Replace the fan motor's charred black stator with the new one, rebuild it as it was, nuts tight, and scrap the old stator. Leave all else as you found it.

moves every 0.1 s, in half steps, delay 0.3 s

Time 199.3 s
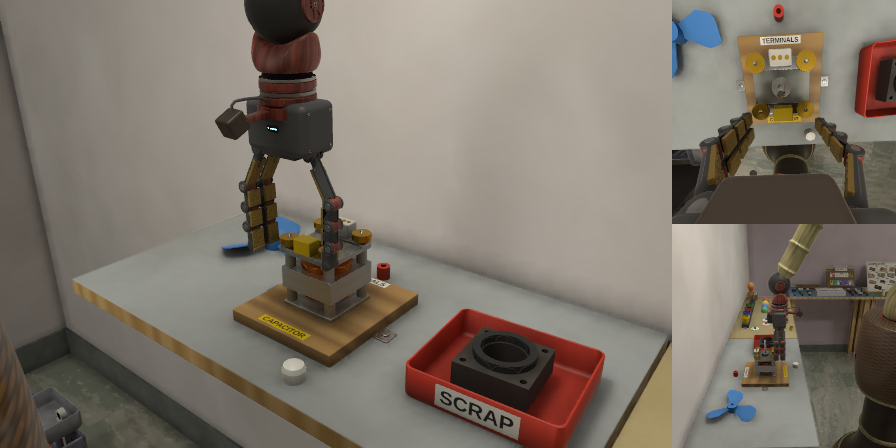C522 R488574417500600500576500435098e452419368

R495422513500440500460
R495440515499430501500
R495456518499428501500
R494470517499426501460
R494478517500426500460
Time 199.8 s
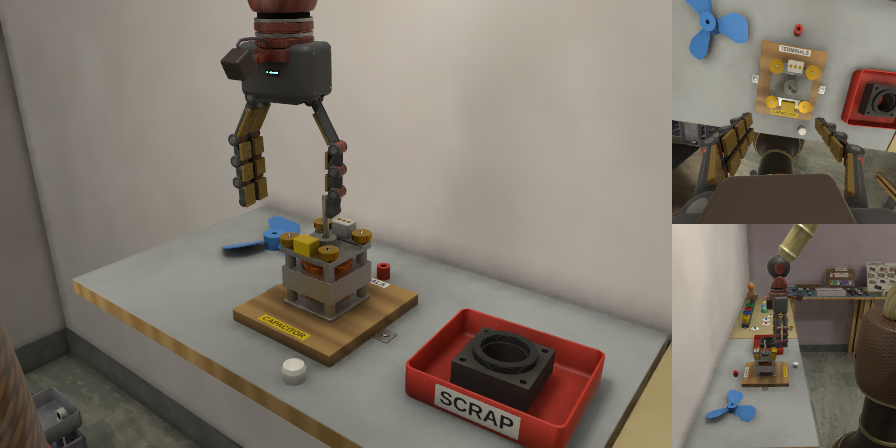C522 R487558419500600501591500458098e446411361

R492486515501426501460
R492498515501426501460
R494516514500426500500
R495536515501430499500
R494560511500444500500
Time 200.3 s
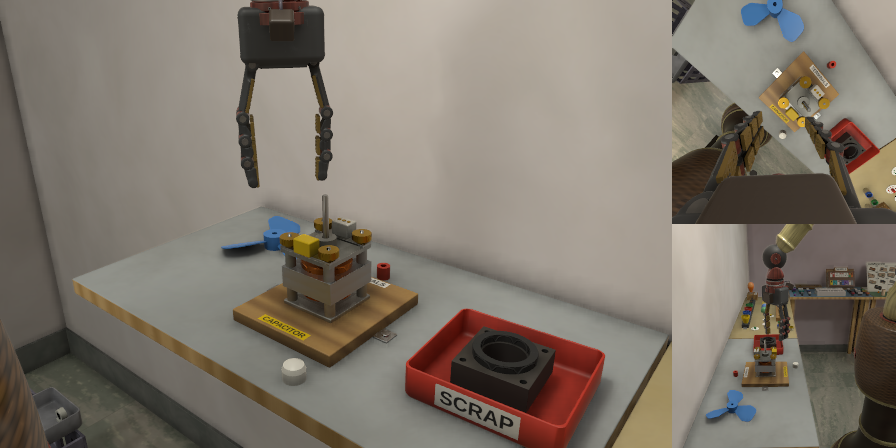C522 R486550424500600500598500521064e444408361

R494576505501460501500
R497570503503478500500
R499554499
R499534496
R499524496500500500467
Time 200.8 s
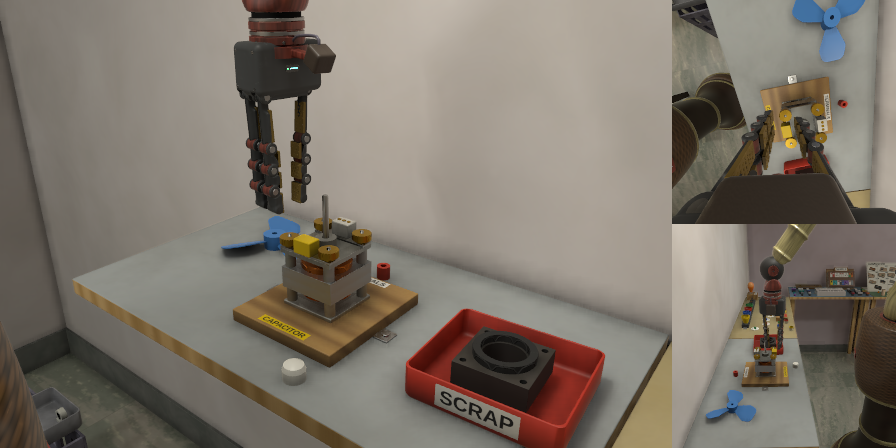C522 R484562428500600499574501568033e447415369

hold
hold
R500496497
hold
hold
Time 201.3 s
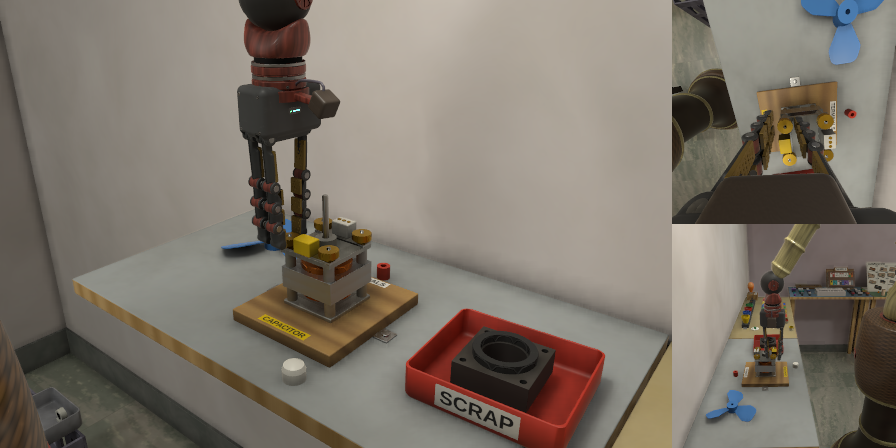C522 R484572428500600500571500571032e449421373

hold
hold
hold
hold
R499496496500512500500
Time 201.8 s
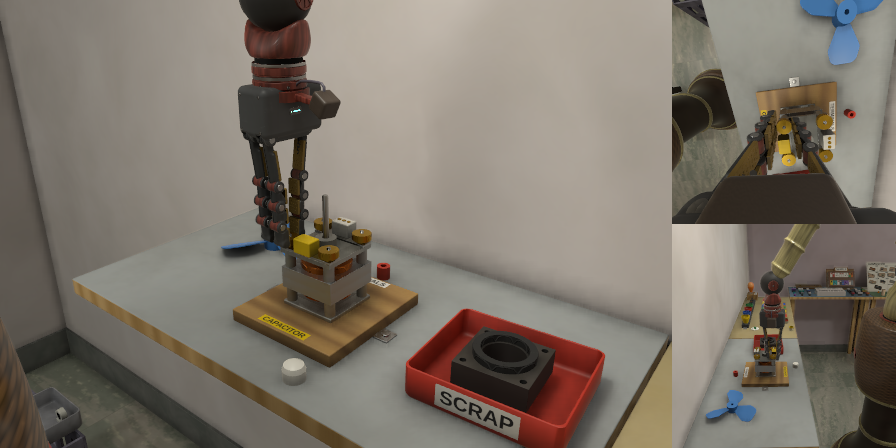C522 R485572429500600500571500570023e449420373

R499496496500522500500
R499496496500528500500
R499496496500530500500
R500496497500530500500
R500496497500530500500
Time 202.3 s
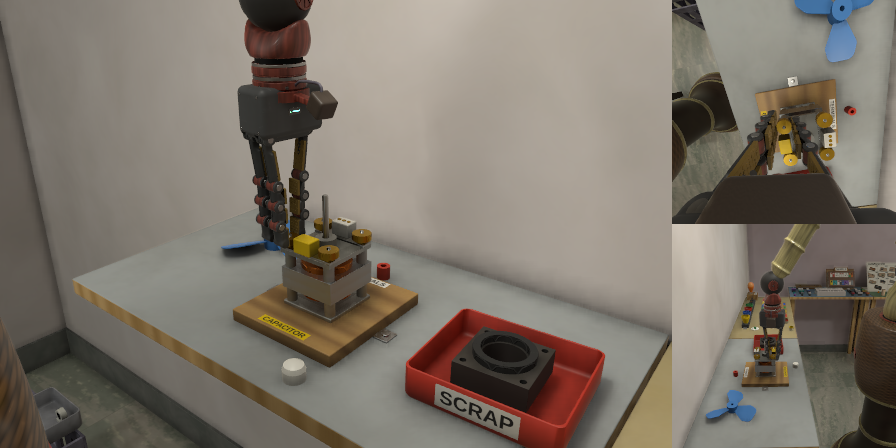C522 R485572429500600500576500565022e449420373

R499496496500526500500
R499496496500492500500
hold
hold
R499496499
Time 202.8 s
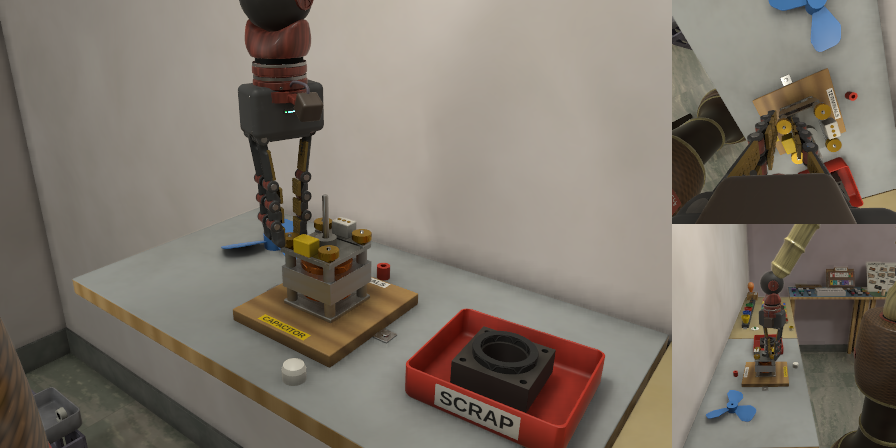C522 R485572429500600501588500548023e449420373

hold
R499496499500500500511
hold
hold
hold
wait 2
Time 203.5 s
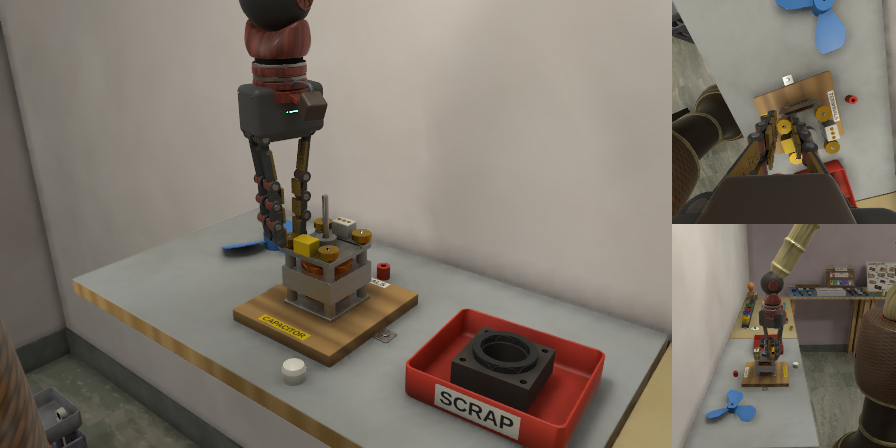C522 R485572429500600500584500554022e449420373

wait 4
R500498497
hold
hold
hold
R499486499
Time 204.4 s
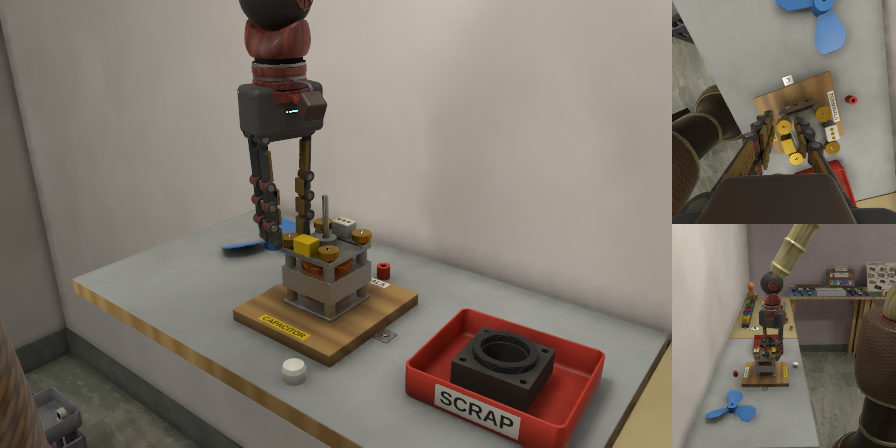C522 R485572429500600500584500554033e449421373

R500472500500498500500
R508448509500492500500
R518436516500484500500
R534442537500470500500
R543468547500458500500
R541506549499460501500
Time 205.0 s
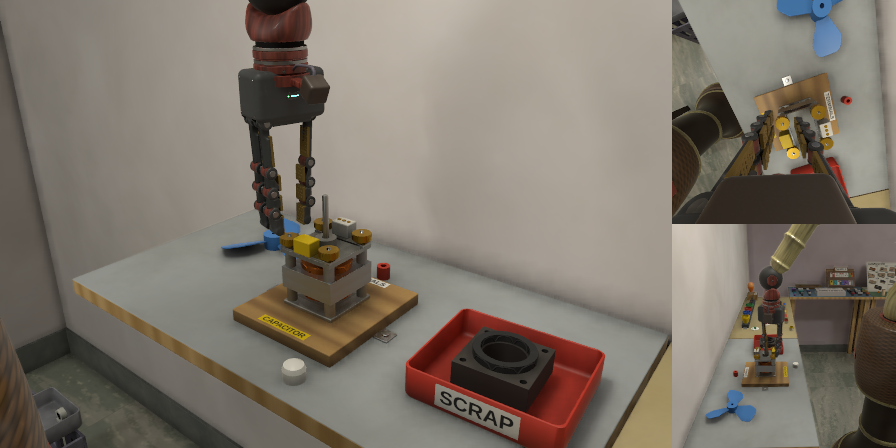C522 R486566430500600500582500557033e448418371

R534536537499468501500
R517548519500482500500
R507544505501492499500
R499532496
R499522496501500499467
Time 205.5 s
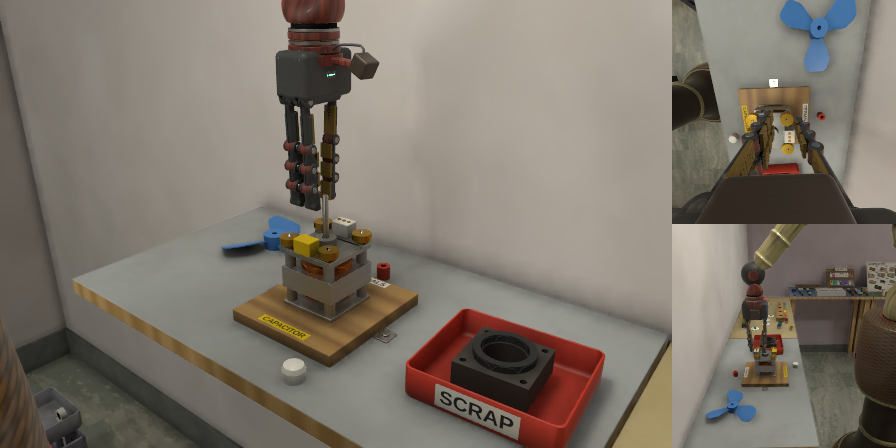C522 R495565441499600499562501578033e453422376

R497510497501500499500
R499504499
hold
hold
hold
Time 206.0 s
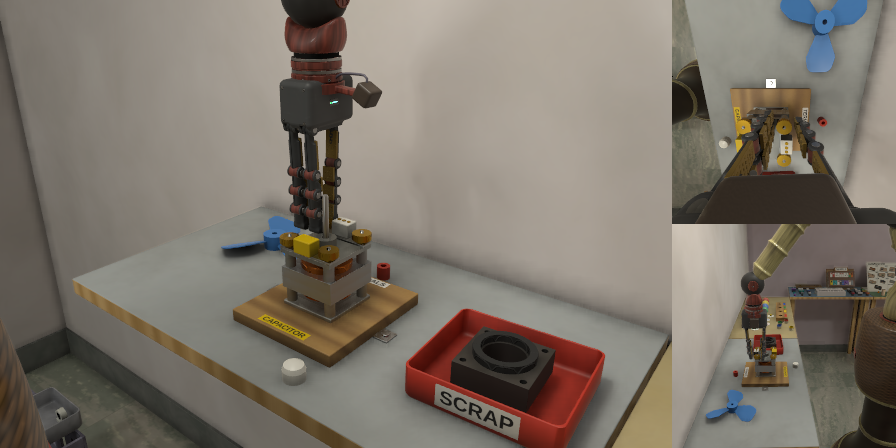C522 R495572441500600500561500579033e455427380

hold
hold
hold
hold
hold
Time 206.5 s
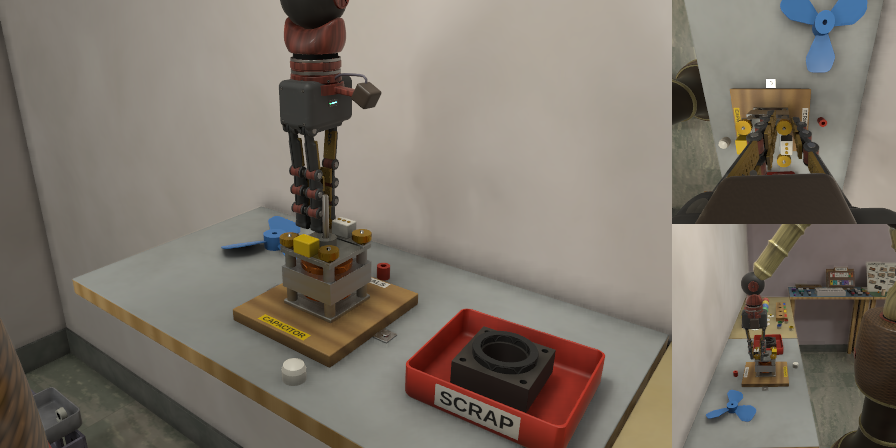C522 R495572441500600500561500579024e455427380

hold
R501496499500510500500
R501496499500520500500
R501496499501528499500
R501496499501528499500
R500496500501522499500
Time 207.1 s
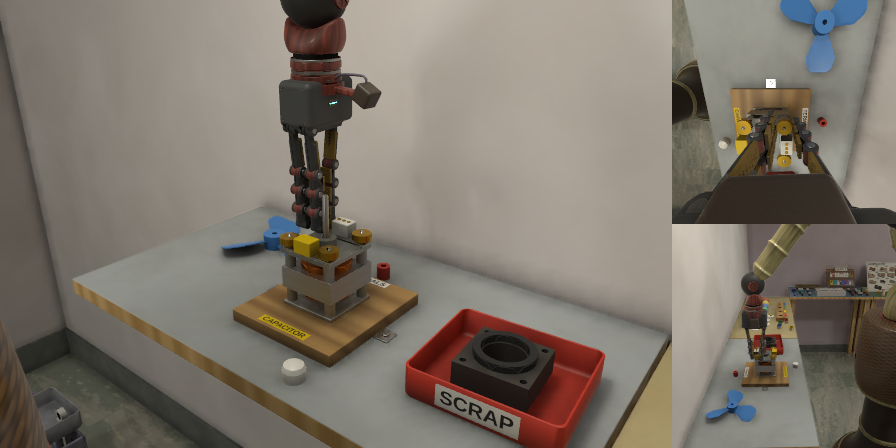C522 R495572441500600499562500579024e455428380

R500496500500514500500
R500496500500510500500
R500496500501510501500
R501496499503510500500
R501496499501512499500
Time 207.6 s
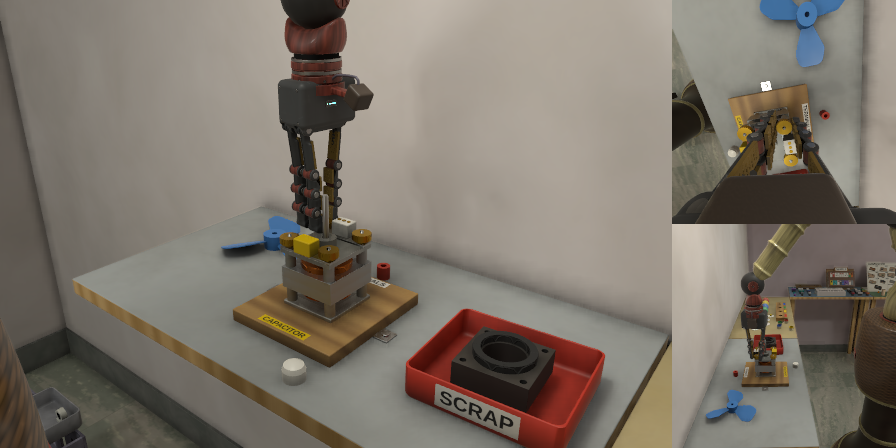C522 R495572441500600500575500566024e455428380

R501496499501516499500
R500496500500522500500
R501496499500526500500
R501496499500528500500
R501496499501526499500
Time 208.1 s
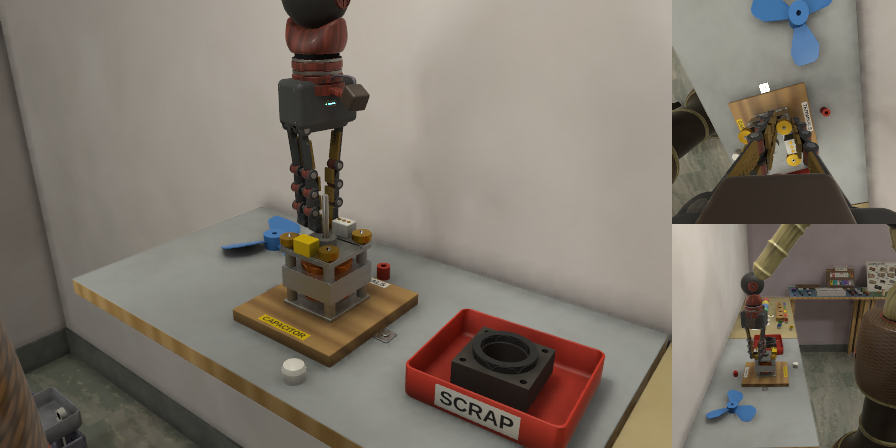C522 R495572441500600500581500559023e455428380

R501496499501526499500
R501496499501526499500
R501494499500524500500
R501494499500518500500
hold
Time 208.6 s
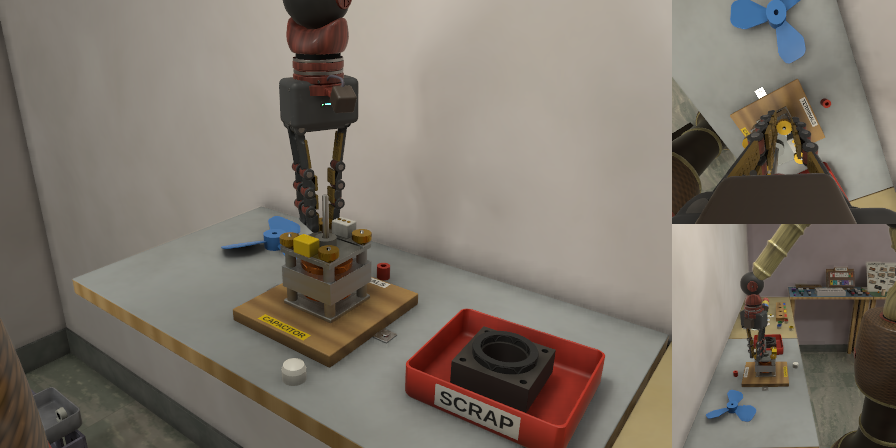C522 R496572442500600500592500540022e455428380

R500496497500498500500
hold
hold
hold
hold
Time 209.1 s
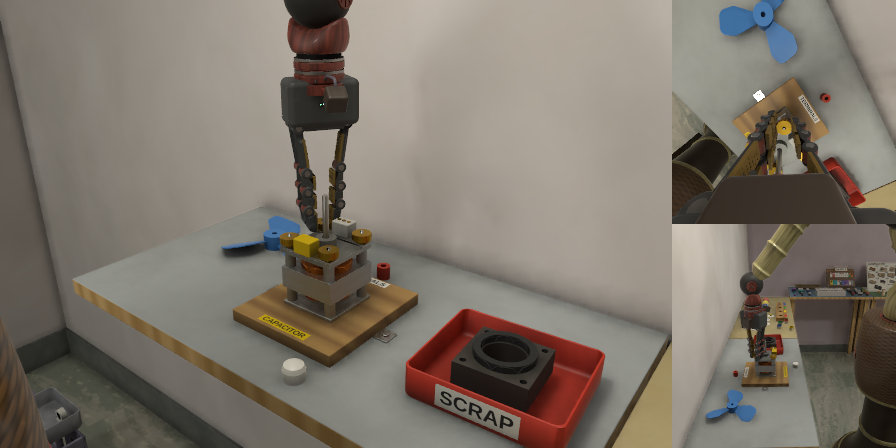C522 R496572442500600499595500530022e455428380

R500496497500500500511
hold
hold
hold
hold
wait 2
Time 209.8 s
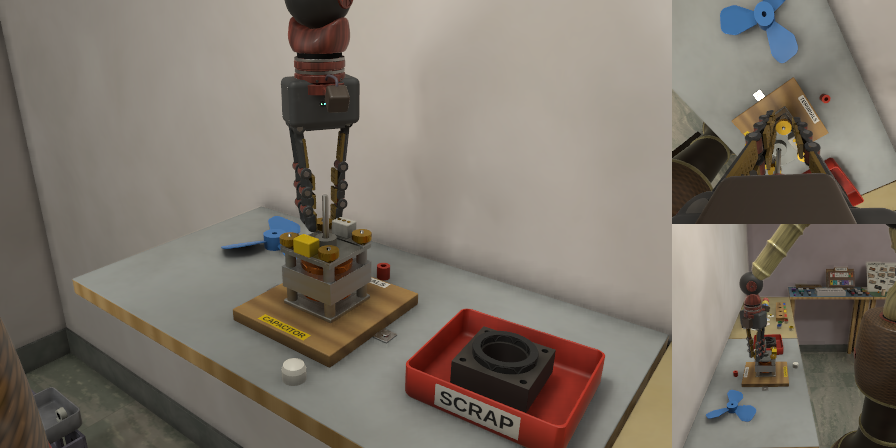C522 R496572442500600499595501531030e455428380

hold
R499486496
R499470496501498499500
R502442496501494499500
R505422490500486500500
R513408485500468500500
R522410477501450501500
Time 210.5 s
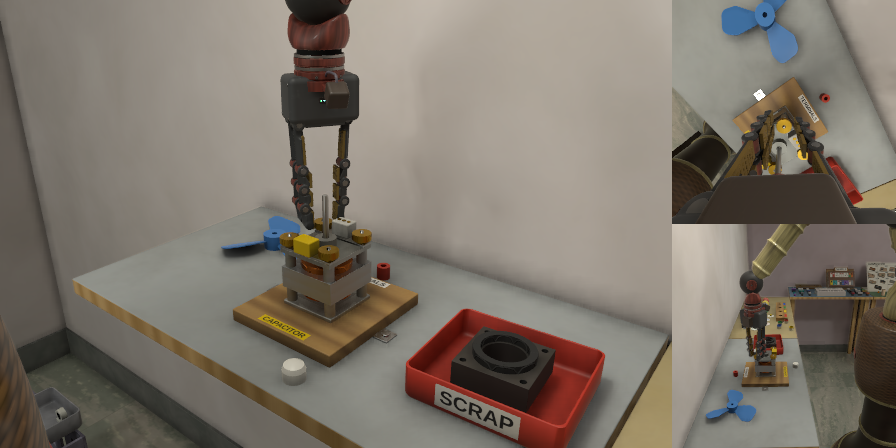C522 R496570442500600500595500531033e455426379

R530430473501436501500
R533454470499430501500
R534482469497426500500
R534496472500424500500
R531522469500426500500
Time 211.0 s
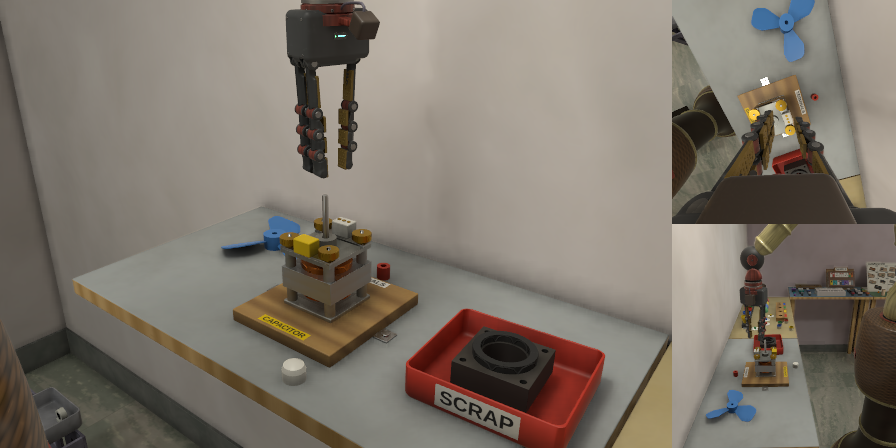C522 R500550438500600501580499559033e452416370

R530544470500430500500
R523572474500446500500
R515584484501464499500
R505578490501482499500
R502558496
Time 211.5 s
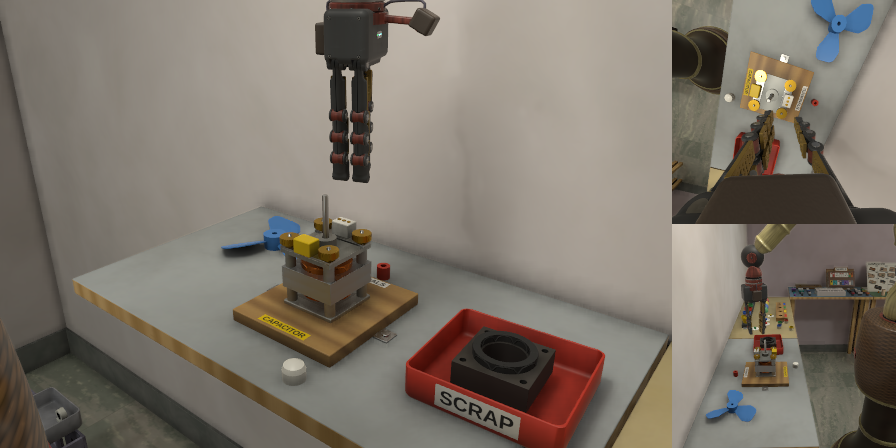C522 R508553431500600500530500596033e457417368

R499536496
R499524496500500500467
hold
hold
R499496499501500499500
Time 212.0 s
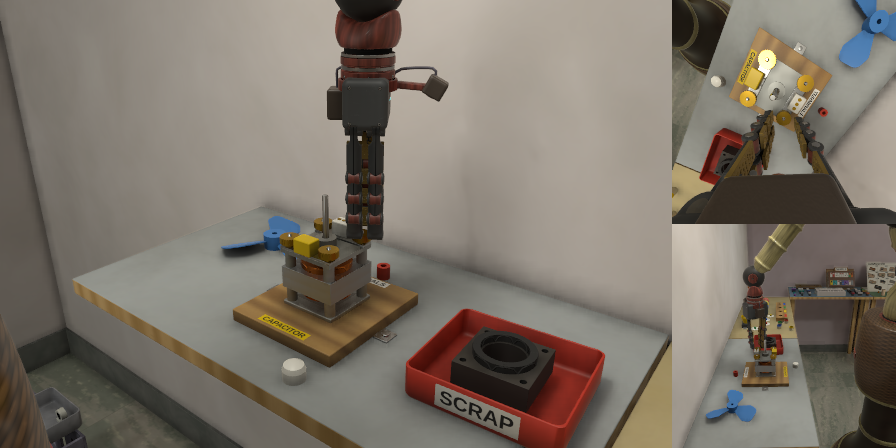C522 R510571429500600500513500599033e462426373

hold
hold
hold
hold
hold
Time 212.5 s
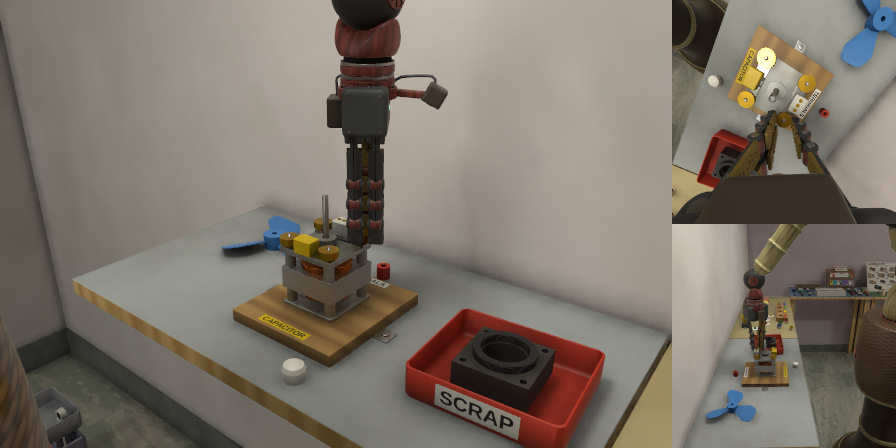C522 R511572429500600500513500599023e463427373

hold
R499498496500510500500
R499498496500520500500
R499498496500528500500
R500496497500500500500
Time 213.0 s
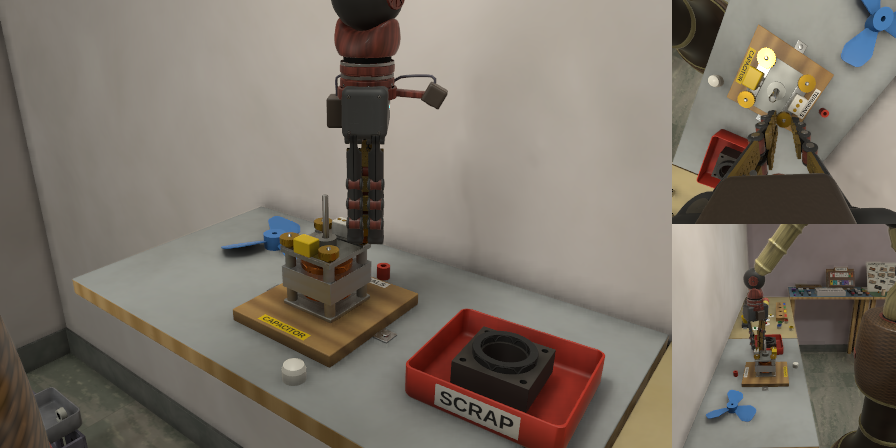C522 R511572429500600500513500599022e463427373

hold
hold
hold
hold
R500496497500500500511
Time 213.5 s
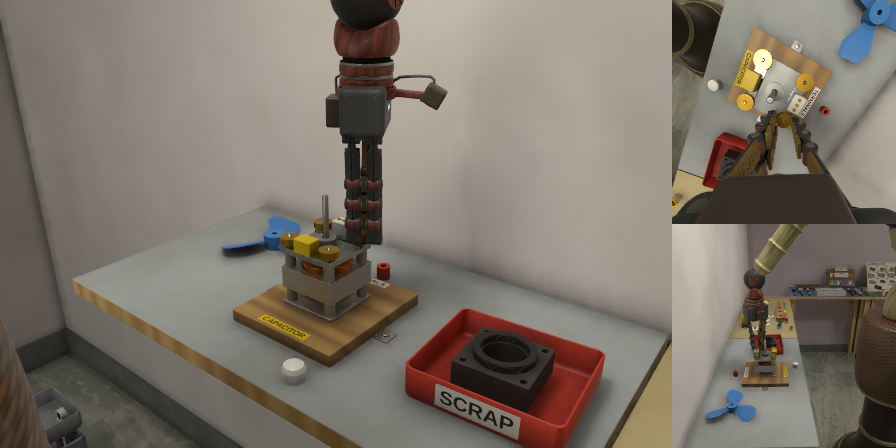C522 R510572429500600500518500598022e463427373

hold
hold
hold
hold
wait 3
R497484497
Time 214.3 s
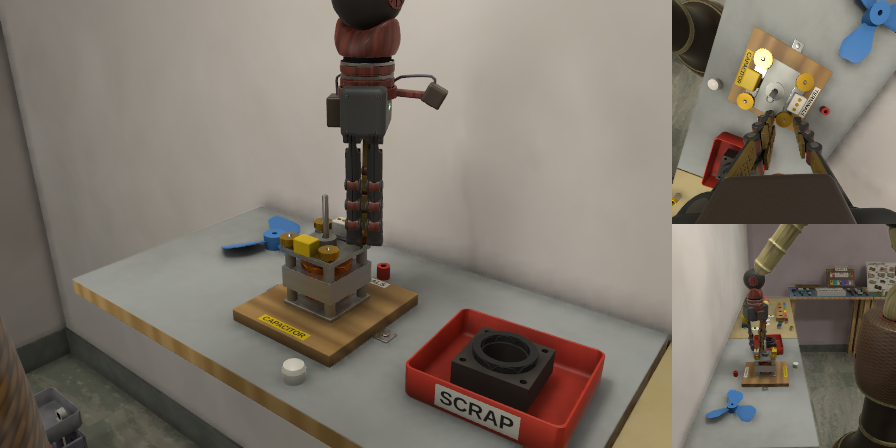C522 R511572429500600500518500598033e463427373

R497466494500498500500
R491438487501494499500
R481418476500488500500
R467410460500478500500
R459422448499470501500
R459458448499470501500
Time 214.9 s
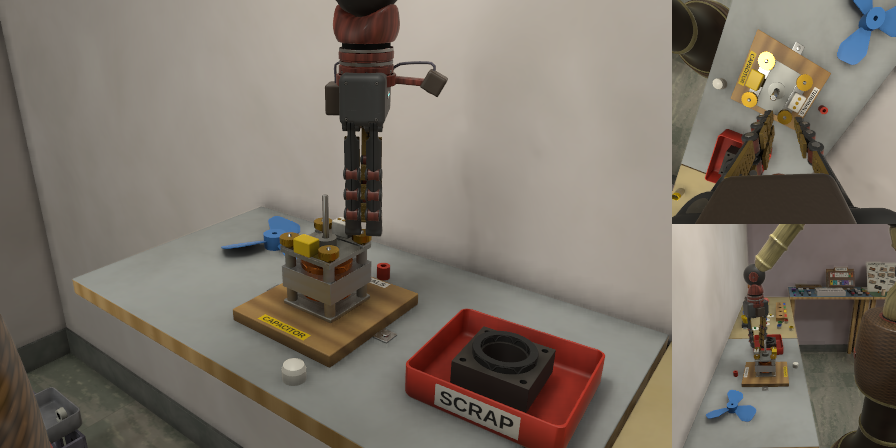C522 R510567428501600500516500599033e461423371

R468498459499476501500
R480548475500486503500
R491578487500494503500
R496582493
R497564497
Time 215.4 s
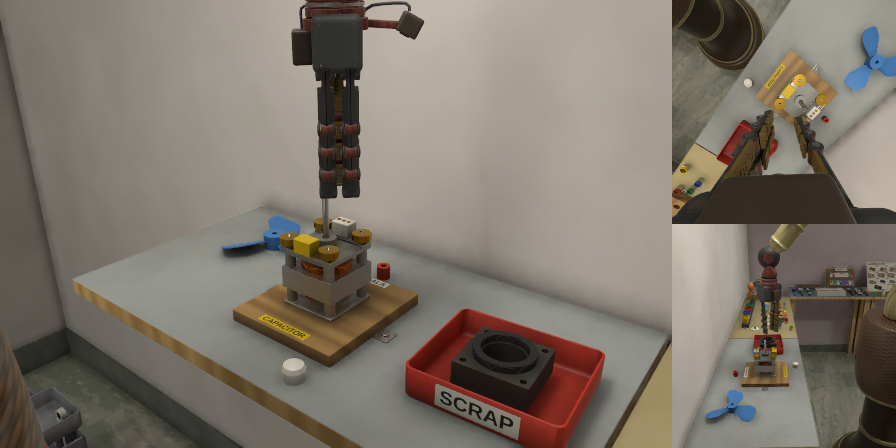C522 R501553418501600501495499600033e451411360

R496542496
R496528496
hold
R500502497
hold
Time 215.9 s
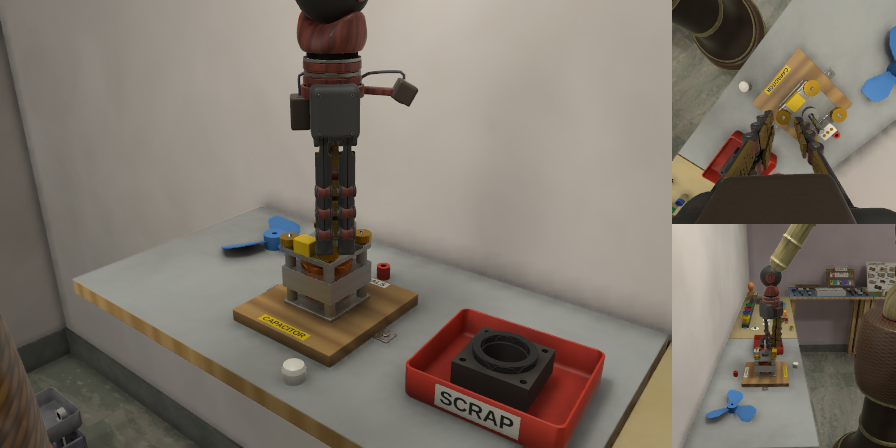C522 R500570417499600500492500600033e457419366

R500498497500500500467
hold
hold
hold
hold
hold
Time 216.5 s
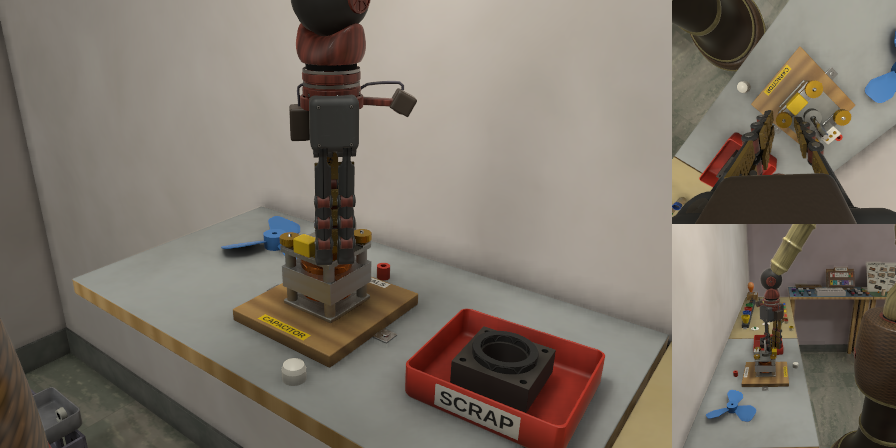C522 R500572417500600500492500600033e458421367

hold
hold
hold
hold
hold
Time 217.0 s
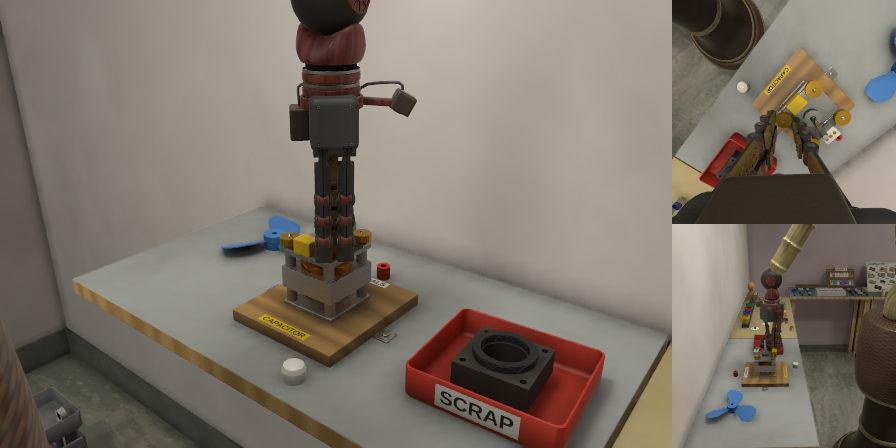C522 R500572417500600500492500600024e458421367

hold
R500496497500510500500
R499496496500522500500
R500496494500530500500
R500496497500498500500
hold
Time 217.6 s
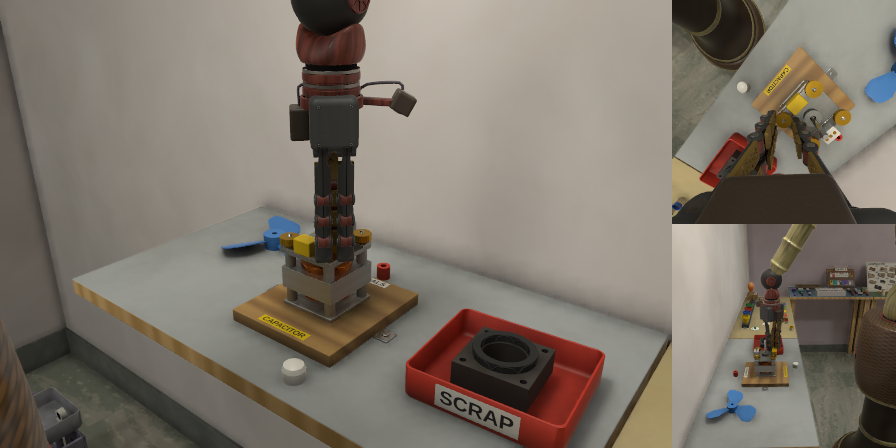C522 R500572417500600500493500600023e458421367

hold
hold
hold
R497496497500500500510
hold
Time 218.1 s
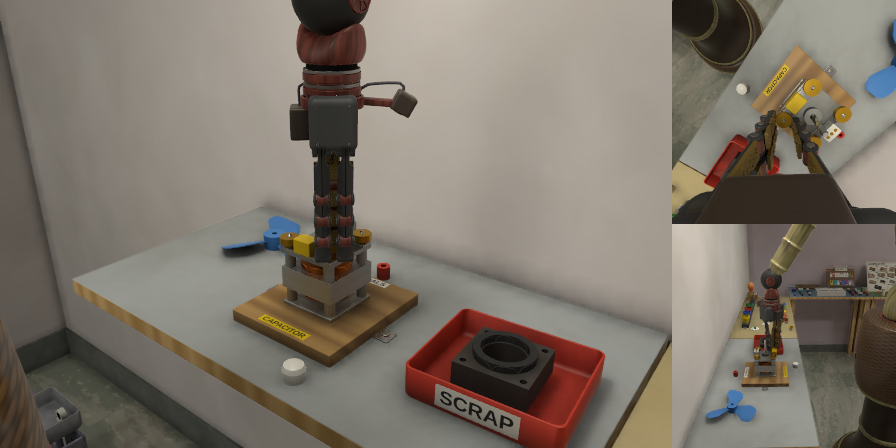C522 R500572417500600500497500600023e458421367

hold
hold
R500496497
hold
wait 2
R500486497
